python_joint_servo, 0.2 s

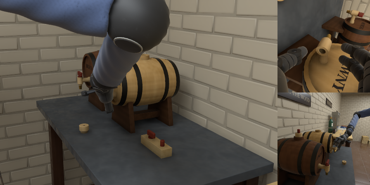R joints 78 21 -118 114 3 -16 58, 568 292 154, 10 89 -45, -18 46 87, 73, tips 0 -48 177, 15 47 178, -15 47 178. Torso joints 742. Camera 512 -1017 521, 14 96 -26, 99 -14 1
arm.servo_j([1.360, 0.369, -2.067, 1.984, 0.058, -0.277, 1.011])
arm.gripper.move(0.073)
arm.move_thumb(0.000, -0.048, 0.177)
arm.move_index(0.015, 0.047, 0.178)
arm.move_middle(-0.015, 0.047, 0.178)
torso.move(0.742)

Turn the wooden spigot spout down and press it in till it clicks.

arm.servo_j([1.237, 0.404, -2.052, 1.881, 0.249, -0.034, 0.934])
arm.gripper.move(0.074)
arm.move_thumb(0.000, -0.049, 0.177)
